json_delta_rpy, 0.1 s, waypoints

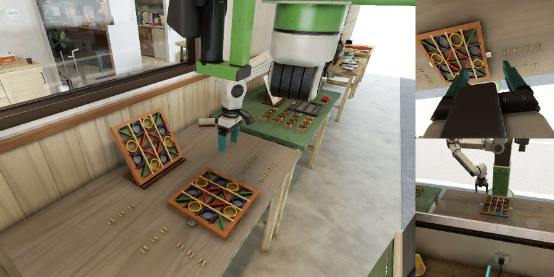R 554 -90 180, 0 2 -100, 1 -100 -2, 80. Base. Camera 175 571 650, 51 -70 -51, -80 -60 2

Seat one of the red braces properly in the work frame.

{"arm": {"position": {"x": 0.3, "y": -0.1, "z": -1.1}, "rotation": {"roll": 0.0, "pitch": 0.1, "yaw": -0.1}, "grip": 1.00}, "base": {"forward": 0.3, "left": -0.1, "turn_left": 0.0}}
